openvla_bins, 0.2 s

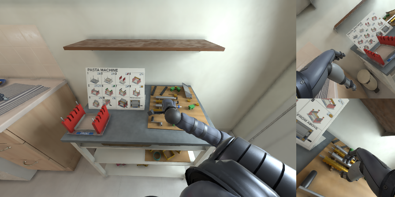R 109 71 672, 3 44 90, 7 -90 44, 31, tips 15 24 124, 24 69 125, 7 70 125, -10 40 66, -21 39 59. L -622 48 392, 11 50 86, -27 85 -45, 96, tips 15 12 123, 21 -106 124, 4 -106 125, -13 -107 122, -28 -104 102. Base. Head -33 39. Camera 537, 0 -78 -63

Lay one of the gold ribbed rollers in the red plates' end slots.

129 130 133 128 128 128 83 128 128 128 128 128 128 128 128 128 128 128 128 128 128 128 128 128 128 128 128 128 255 128 128 128 128 128 128 128 128 128 128 128 128 128 128 128 128 128 128 128 128
